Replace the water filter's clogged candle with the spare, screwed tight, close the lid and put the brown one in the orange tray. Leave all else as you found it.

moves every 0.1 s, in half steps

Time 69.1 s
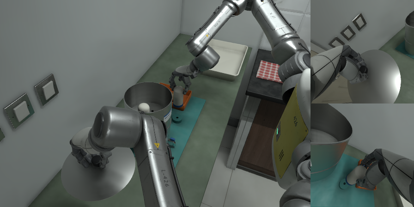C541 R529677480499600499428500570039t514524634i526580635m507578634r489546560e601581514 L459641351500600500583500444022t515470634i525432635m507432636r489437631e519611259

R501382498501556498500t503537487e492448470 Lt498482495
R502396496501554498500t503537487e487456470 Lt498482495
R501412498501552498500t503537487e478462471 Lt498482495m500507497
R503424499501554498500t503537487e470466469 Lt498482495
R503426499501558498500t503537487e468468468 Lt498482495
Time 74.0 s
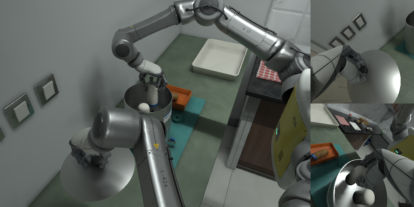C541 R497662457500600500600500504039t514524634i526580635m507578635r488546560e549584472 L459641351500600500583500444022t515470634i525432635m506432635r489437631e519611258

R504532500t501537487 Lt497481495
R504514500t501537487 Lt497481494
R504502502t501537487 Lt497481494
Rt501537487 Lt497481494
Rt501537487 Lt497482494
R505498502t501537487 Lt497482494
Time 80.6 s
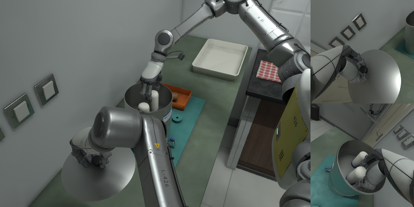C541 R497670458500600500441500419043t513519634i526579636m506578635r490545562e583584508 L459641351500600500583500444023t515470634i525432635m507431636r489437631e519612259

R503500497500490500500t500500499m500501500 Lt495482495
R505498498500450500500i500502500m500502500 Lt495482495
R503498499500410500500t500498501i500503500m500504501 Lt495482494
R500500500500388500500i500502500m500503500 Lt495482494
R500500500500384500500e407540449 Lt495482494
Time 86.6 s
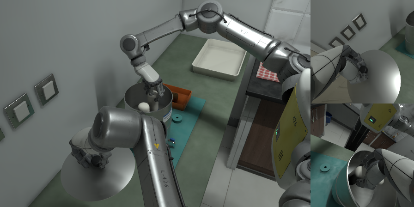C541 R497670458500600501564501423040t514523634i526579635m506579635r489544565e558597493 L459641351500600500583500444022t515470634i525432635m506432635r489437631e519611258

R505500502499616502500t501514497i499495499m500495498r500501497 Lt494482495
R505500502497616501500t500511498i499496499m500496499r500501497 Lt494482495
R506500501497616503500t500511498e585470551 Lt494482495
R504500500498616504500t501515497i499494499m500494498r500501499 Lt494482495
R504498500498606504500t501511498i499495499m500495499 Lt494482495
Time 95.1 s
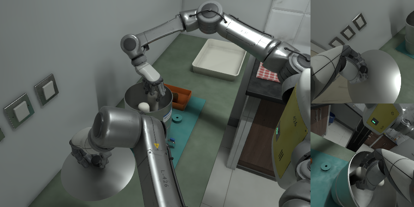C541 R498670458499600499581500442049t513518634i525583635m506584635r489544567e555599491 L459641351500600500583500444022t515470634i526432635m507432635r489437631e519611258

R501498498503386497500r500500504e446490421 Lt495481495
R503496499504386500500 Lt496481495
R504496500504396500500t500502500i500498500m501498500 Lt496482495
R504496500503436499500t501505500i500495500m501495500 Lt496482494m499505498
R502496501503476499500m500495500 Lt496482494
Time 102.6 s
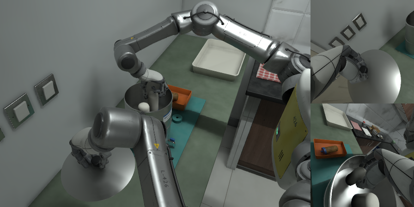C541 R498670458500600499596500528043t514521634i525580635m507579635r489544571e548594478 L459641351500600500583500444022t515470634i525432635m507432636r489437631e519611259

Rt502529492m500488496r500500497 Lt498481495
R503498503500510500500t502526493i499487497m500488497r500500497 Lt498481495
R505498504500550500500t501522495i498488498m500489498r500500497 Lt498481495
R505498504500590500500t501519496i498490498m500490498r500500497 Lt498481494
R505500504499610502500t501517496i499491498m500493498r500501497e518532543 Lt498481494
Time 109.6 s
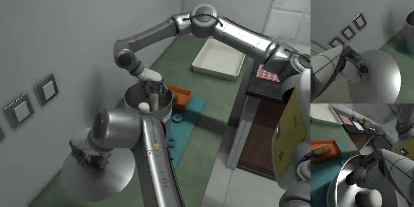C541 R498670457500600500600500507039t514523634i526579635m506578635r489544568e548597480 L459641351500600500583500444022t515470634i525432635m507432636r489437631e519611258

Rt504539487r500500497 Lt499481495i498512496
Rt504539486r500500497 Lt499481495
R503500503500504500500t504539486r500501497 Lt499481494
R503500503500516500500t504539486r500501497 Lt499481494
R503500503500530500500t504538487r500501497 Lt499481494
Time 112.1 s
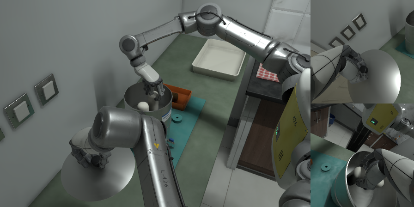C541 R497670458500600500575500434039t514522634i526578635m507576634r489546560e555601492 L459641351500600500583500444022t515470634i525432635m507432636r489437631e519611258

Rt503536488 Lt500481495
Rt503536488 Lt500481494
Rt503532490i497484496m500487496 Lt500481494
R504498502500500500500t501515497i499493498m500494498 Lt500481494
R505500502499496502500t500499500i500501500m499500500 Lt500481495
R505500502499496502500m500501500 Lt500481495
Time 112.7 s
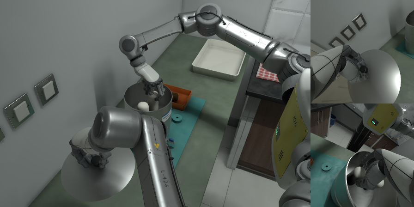C541 R497670458500600500576500435041t514521634i527579635m507577635r489546560e555601492 L459641351500600500583500444022t515470634i525432635m507431636r489437631e519611258

Lt500481495
Rt500501500i500501500m501501500 Lt500481494
Rt500499500i500502500m500502500 Lt500481494
R504476502t499495500i500506500m500506500r500499502 Lt500481494
R504440502i499506500m500508500r500499505 Lt500481494
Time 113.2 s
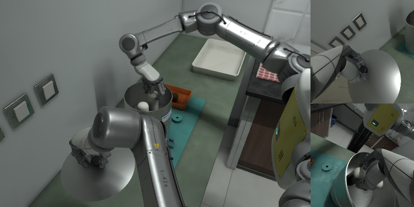C541 R497667458500600500576500435050t513517634i527583635m507582635r489546561e556600492 L459641351500600500583500444022t515470634i525432635m507431636r489437631e519611258

R508408506500498500500t500497500i499503500m500506500r500499507 Lt500481495
R516398514500494500500t500501500m500501500r500499506 Lt500481495
R533420539500484500500r500499505 L511498520t500481495
R551454571501470498500r500499504 L518500548t500481494
R564484592501462498500r500499503e537484530 L528502578t500481494
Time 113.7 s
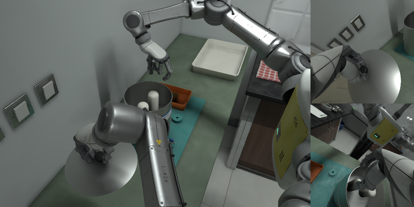C541 R505648468499600500586501448052t513517634i526585635m507585635r489544570e562590495 L461642357500600500583500444022t515470634i525432635m507432636r489437631e517612261

R570496599501460498500e544486533 L537502600t500481494
R570500597501460498500e545484531 L541504608t500481495
R570500593501460498500e546476525 L541504608t500481495
R571498591501460498500e548476524 L542504607t500481495
R571500591501460498500e551486527 L541506604t500481494
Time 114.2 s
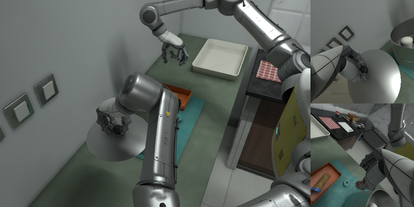C541 R522648493499600499598501482052t513517634i526585635m507585635r489543571e577584504 L471644385500600500583500444022t515470635i525432635m507432636r489437631e504614282

R568500592501460498500e552488526 L541504604t500481494i498511496
R568500594503460497500e553480519 L540504606t500481494
R563498585503464499500e550482516 L540506606t500481494
R555498573501468498500e545492516 L539504603t500482495m500506498
R542498554501476498500e532498512 L536504591t500482495
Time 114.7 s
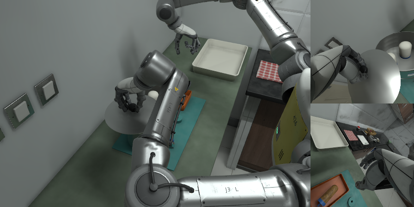C541 R538648515499600499599501513052t513517634i526585635m507585635r489543571e593580511 L480645413500600499583499444022t515469634i525431635m507431636r489437631e497615308

R530498535503484499500 L530502575t500482495
R517498516503490499500 L520502553t500482494
R507498503 L514500533t500482494
L509498515t500482495
Lt500482495
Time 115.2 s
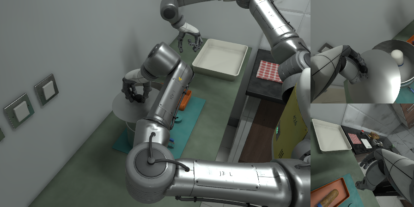C541 R540648519500600499598500520052t513517634i526585635m507585635r489543571e598579512 L484646425500600499583500444022t515469634i525431635m507431636r489437631e496615322

Lt500482495
Lt500481495
L503496499t500481495
Lt500481495
Lt500481495
Lt499481494
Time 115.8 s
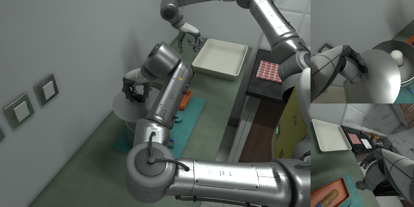C541 R540648519500600500598500519052t513517634i526585635m507585635r489543571e598580512 L484646425500600500583500444022t515469634i525431635m507431636r489437631e496615323

L502498495t499481494
R501496492 L501498492t499481494
R500496491 Lt499482494
L501496494t499482494
Lt499482495
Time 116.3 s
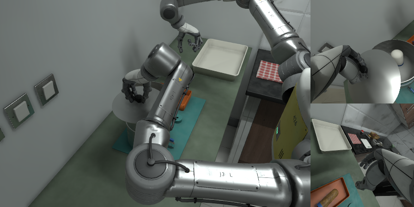C541 R540648518500600500598500519052t513517634i526585635m507585635r489543571e597579512 L484646424500600500583500444022t515469634i525431635m507431636r489437631e496615322

Lt499482495
L504498500t499482495i499512497
L512498523t499481495
L521498551499500502500t499481495
L528500578497500503500t499481494
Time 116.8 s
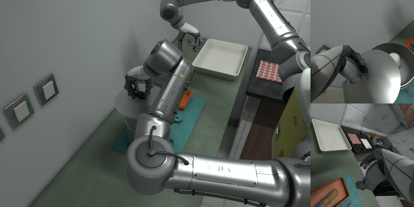C541 R540648518500600500598500519052t513517634i526585635m507585635r489543571e597579512 L487646431500600499583500444022t515469634i526431636m507431636r489437631e497615328

L532502589496500505500t499482494e516488597
L530506579498500505500t499482494e518492587
L524510559t499482494m499507497e516500566
L516520533501500503500t500482495
L507528514t500482495
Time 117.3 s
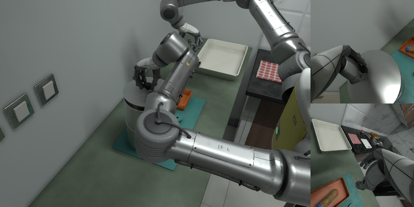C541 R540648518500600500598500519052t513517634i526585635m507585635r489543571e597580512 L492651448497600496583501444022t515469634i526431636m506432636r489437631e500613347

L502522501t500482495m500506498
L503508499500500500500t500482495
Lt500482495
Lt500482495
Lt500482495
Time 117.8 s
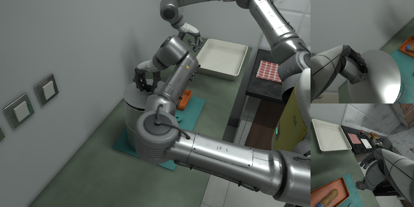C541 R540648518500600500598500519052t513517634i526585635m507585635r489543571e597580512 L492653449497600496583500444022t515469634i526431636m506431636r489437631e500615348

Lt500482495
L500498496t500482495
L500504496t500482495
L499508497t500482495i498512496
L501508498t500482495
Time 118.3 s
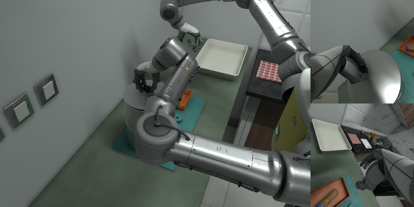C541 R540648518500600500598500519052t513517634i526585635m507585635r489543571e597580512 L492654449497600496583500444022t515469634i526431636m506431636r489437631e500616348

L502508496t500482495
L502508496t500482495
L502508496t500482495
Lt500481495
L502502496t500481494
Lt500481494
Lt500481494
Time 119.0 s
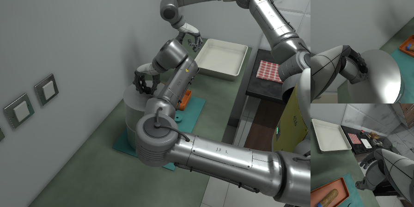C541 R540648518500600500598500519052t513517634i526585635m507585635r489543571e597580512 L492656449497600497583501444022t515470634i526432635m506432636r489437631e500618347

L502498496500500500500t500481494
Lt500481495
Lt500481495
Lt500481495m500505498
L502496496t500481494
Lt500481494
Lt500481494
Lt500481494
L502498496t500485496i498509497m500504498
L502502496500498500500t500494499i499504499m500502500
L502504496t500501500i500499500m500499500
Lr500499500
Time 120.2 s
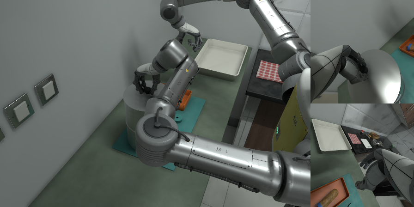C541 R540648518500600500598500519052t513517634i526585635m507585635r489543571e597580512 L492656449497600497583501445025t515471634i526430636m506431636r489437631e500618348

Lt500501500i500499500m500499500r500498500
Lm500499500
Lt500502500i500498500m500497500r500497500
Lt499506500i500494500m500493500r500492500
L503494497500502500500t500501500i499499500m500499500r500495500
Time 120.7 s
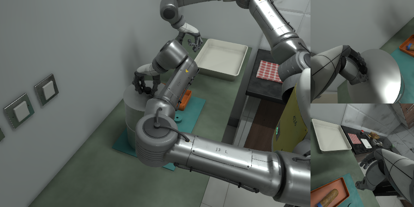C541 R540648518500600500598500519052t513517634i526585635m507585635r489543571e597580512 L492657449497600496583501444033t514475634i526426636m506426636r489431631e500618348

L502470496503502499500t500502500i499497500m500497500r500492500
L505442494504500495500t500499500
L523430478505500494500t500503500i500495500m500495500r500492500
L544434461504500495500t499506500i500493500m500493500r500491500
L553446449t499509500i500490500m500491500r500490500
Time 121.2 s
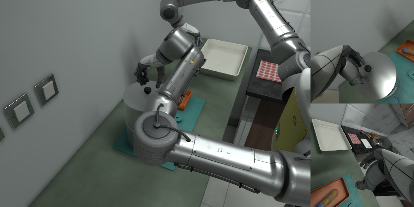C541 R540648518500600500598500519052t513517634i526585635m507585635r489543571e597580512 L498643444500600500583500444042t514479634i525421636m506420636r489420631e500612344

L555460450t498511500i500489500m500489500r500489500
L547474459t498511500i500489500m500489500r500489500e498480479
L533484471t499509499i500491499m500491499r500491500
L519492482
Li500498500
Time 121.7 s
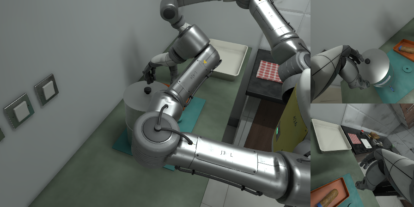C541 R540648518500600500598500519052t513517634i526585635m507585635r489543571e597580512 L506638436500600500583500444069t512492634i525407635m506407635r489406631e499608339

Lm500499500
hold
hold
hold
hold
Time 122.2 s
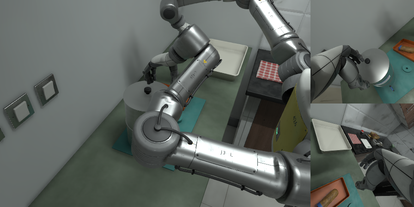C541 R540648518500600500598500519052t513517634i526585635m507585635r489543571e597580512 L506638436500600500583500444070t512492633i525407636m506406635r489406631e499608339

hold
hold
hold
hold
hold
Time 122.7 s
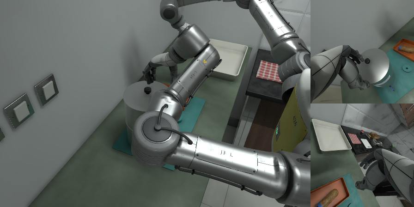C541 R540648518500600500598500519052t513517634i526585635m507585635r489543571e597580512 L506638436500600500583500444070t512492633i525407636m506406635r489406631e499608339

done
